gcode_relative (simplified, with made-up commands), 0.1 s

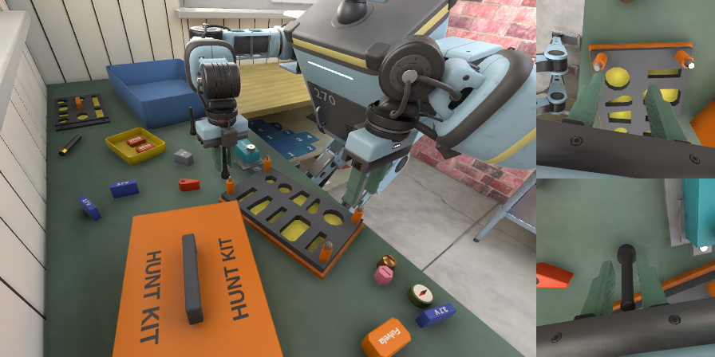R 506 14 43, 0 0 -100, -100 1 0, 25. L 384 323 136, 0 0 -100, 100 0 0, 45. Base. Camera 726 498 419, -47 -63 -62, -83 55 7

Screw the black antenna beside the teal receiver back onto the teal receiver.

T1 G91 G1 X-0.4 Y0.0 Z-0.2 A0.0 B0.0 C0.2 S0.0
